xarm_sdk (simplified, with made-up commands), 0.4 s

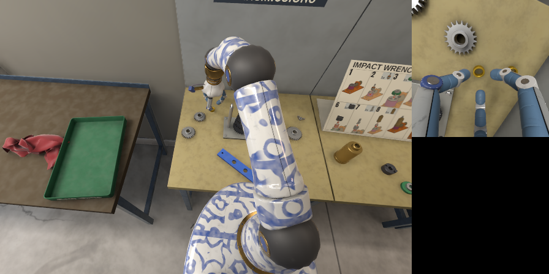R 604 201 743, 6 2 -100, 98 -19 5, 39, tips 0 -28 147, 24 14 147, -24 14 147. Base. Camera 7 159 1453, 50 6 -86, 12 -99 0
arm.set_servo_cartesian([604.2, 201.1, 742.9, 177.0, -2.0, 79.0])
arm.set_gripper_position(233)
arm.move_thumb(0.0, -27.7, 146.7)
arm.move_index(23.5, 13.6, 146.8)
arm.move_middle(-23.7, 13.8, 146.7)
base.move(0.0, 0.0, 0.0)

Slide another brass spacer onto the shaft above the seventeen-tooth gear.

arm.set_servo_cartesian([604.3, 199.8, 735.4, 180.1, 0.1, 79.0])
arm.set_gripper_position(235)
arm.move_thumb(0.0, -27.7, 147.0)
arm.move_index(23.8, 13.7, 146.9)
arm.move_middle(-23.9, 14.1, 146.8)
base.move(-0.2, 0.2, 0.0)
